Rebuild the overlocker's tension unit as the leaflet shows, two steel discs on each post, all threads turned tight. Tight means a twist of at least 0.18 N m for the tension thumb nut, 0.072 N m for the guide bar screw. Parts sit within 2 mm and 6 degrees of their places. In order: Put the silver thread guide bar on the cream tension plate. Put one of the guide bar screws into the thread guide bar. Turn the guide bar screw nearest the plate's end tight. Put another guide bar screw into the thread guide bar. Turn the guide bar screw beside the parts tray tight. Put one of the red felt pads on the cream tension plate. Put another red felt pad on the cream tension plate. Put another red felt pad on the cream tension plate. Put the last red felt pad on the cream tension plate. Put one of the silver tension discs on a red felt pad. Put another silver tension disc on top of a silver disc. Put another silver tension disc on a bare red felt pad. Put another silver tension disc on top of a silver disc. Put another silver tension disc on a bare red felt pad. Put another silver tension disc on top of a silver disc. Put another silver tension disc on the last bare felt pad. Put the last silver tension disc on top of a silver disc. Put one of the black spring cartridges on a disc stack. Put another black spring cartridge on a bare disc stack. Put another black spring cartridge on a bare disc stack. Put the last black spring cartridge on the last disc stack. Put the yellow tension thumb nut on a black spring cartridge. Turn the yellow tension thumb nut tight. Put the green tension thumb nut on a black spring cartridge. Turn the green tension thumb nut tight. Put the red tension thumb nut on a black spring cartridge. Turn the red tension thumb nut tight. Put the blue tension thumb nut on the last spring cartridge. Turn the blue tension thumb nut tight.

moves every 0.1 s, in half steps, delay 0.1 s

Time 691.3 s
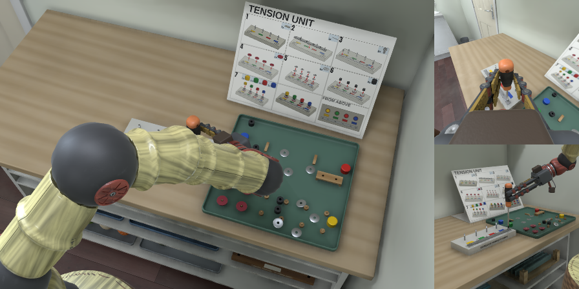C555 R485735425448547572580498560032e459627335

R500500496498514500500
R493502492500530498500
R492502495498536496500
R494504494496532498500
R498504496496518500500
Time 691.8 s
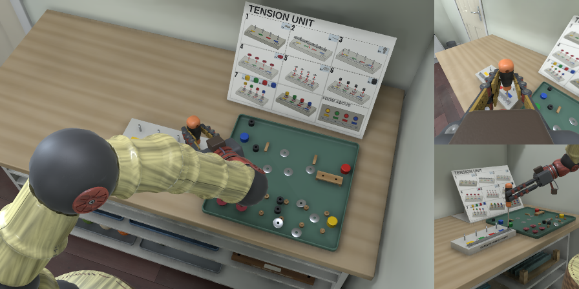C555 R484735424462546580590498544032e452625331

hold
hold
hold
R494504496498514498500
R492502495498528498500
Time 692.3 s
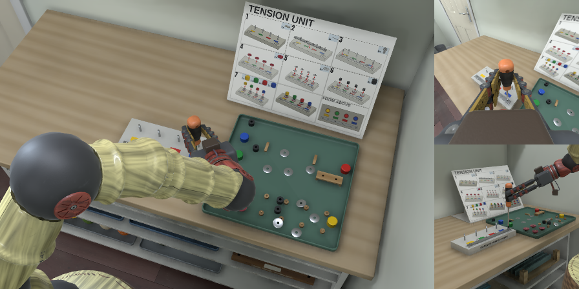C555 R484735424468546583593499537032e448624329

R492502497496534498500
R494502496496532500500
R498504496496518502500
hold
R500504498496500502500
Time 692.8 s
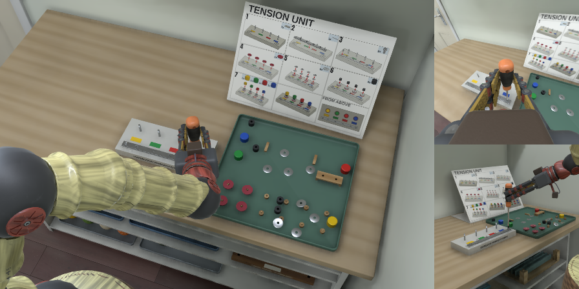C555 R483734424491546588599498512032e436622323

hold
hold
R496502496498514500500
R494502498496528500500
R490502499496534498500
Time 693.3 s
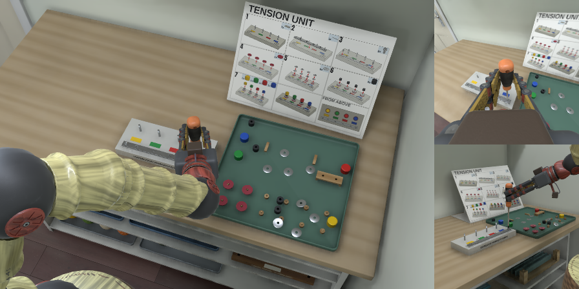C555 R483734424494546588600499507032e434622322

R492504495498530500500
R495504492498518502500
hold
hold
hold
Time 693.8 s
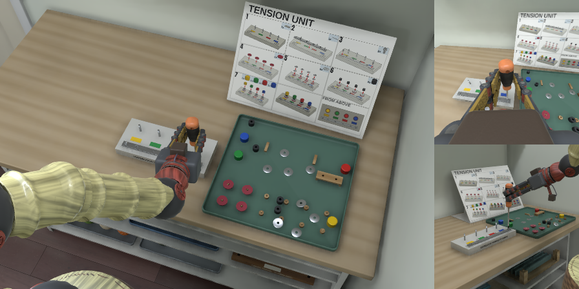C555 R482734424514546588599498486032e425623315

R500504496498504502500
R496502496498508500500
R496502500496508500500
R496502500496506500500
R500502498498504502500
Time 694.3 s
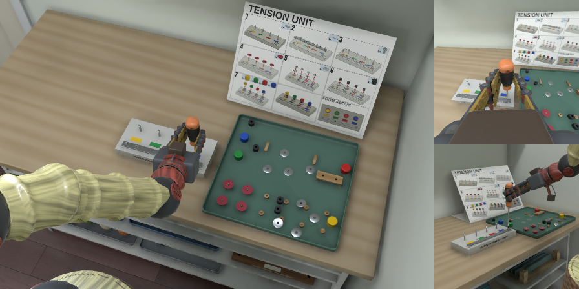C555 R482734424518547587598498481032e423623313

R500502496
hold
hold
R500500498498492500500
R500498498498486500500
